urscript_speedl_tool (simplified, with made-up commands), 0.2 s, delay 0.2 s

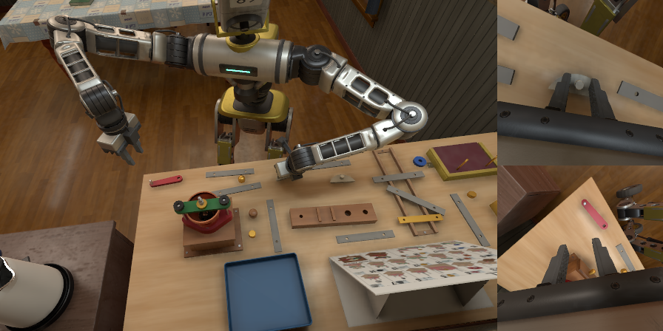R -360 605 470, 0 100 0, 30 0 96, 36. L 101 801 531, -12 91 41, 95 0 30, 29. Base. Camera 827, -4 82 57, 100 4 0

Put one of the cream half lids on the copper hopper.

right: speedl(in_tool([0.000, 0.000, 0.000, 0.00, 0.00, 0.00]), a=5)
right: rq_move(171)
left: speedl(in_tool([0.015, 0.000, -0.031, 0.00, 0.00, 0.00]), a=5)
left: rq_move(255)
set_base([0.000, 0.000, 0.00])
